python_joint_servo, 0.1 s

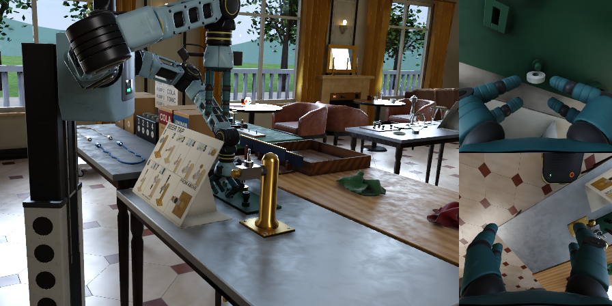R joints 122 75 -97 120 -71 106 137, 373 -300 419, 0 0 -100, 0 100 0, 112, tips 19 -66 131, 19 66 131, -19 66 131, -19 -66 131. L joints 75 51 -119 95 -106 52 14, 416 261 21, -1 0 -100, 78 -63 0, 36, tips 19 26 110, 19 -26 111, -19 -26 110, -19 26 110. Torso joints 811. Base. Camera 364 -1348 544, 4 98 -22, 100 -3 4
right.servo_j([2.125, 1.318, -1.694, 2.102, -1.235, 1.854, 2.395])
right.gripper.move(0.112)
right.move_thumb(0.019, -0.066, 0.131)
right.move_index(0.019, 0.066, 0.131)
right.move_middle(-0.019, 0.066, 0.131)
right.move_ring(-0.019, -0.066, 0.131)
left.servo_j([1.309, 0.885, -2.069, 1.665, -1.855, 0.904, 0.239])
left.gripper.move(0.036)
left.move_thumb(0.019, 0.026, 0.110)
left.move_index(0.019, -0.026, 0.111)
left.move_middle(-0.019, -0.026, 0.110)
left.move_ring(-0.019, 0.026, 0.110)
torso.move(0.811)
base.move(0.000, 0.000, 0.000)

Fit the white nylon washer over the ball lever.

left.servo_j([1.280, 0.862, -2.071, 1.629, -1.866, 0.877, 0.241])
left.move_thumb(0.019, 0.025, 0.111)
